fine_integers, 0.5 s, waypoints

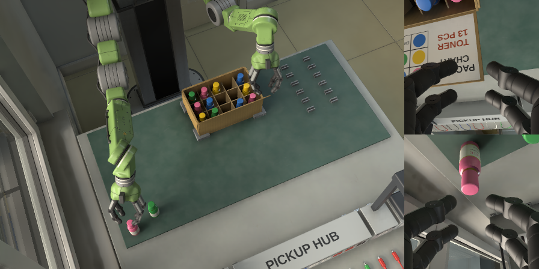R 764 -381 155, 43 -25 -87, 50 87 0, 30, tips 19 -23 147, 18 23 147, -18 23 147, -18 -24 147. L 544 225 241, 38 -12 -92, 26 97 -2, 29, tips 18 23 146, 18 -23 147, -18 -24 147, -18 24 147. Base. Camera 1333 -285 1647, -45 15 -88, 39 92 -4
76432,-38069,15508,6779,25419,-1806,2968,1871,-2291,14673,1842,2277,14677,-1842,2315,14663,-1842,-2370,14668,54373,22511,24147,3539,27105,-978,2948,1801,2270,14642,1842,-2278,14706,-1842,-2398,14671,-1842,2383,14698,0,0,0

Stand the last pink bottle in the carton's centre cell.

76432,-38049,15534,6778,25420,-1819,2958,1869,-2305,14628,1842,2268,14682,-1842,2323,14658,-1842,-2289,14663,49854,36056,22626,3484,27101,-735,2955,1801,2334,14648,1842,-2309,14710,-1842,-2406,14667,-1842,2340,14679,2,-2,0
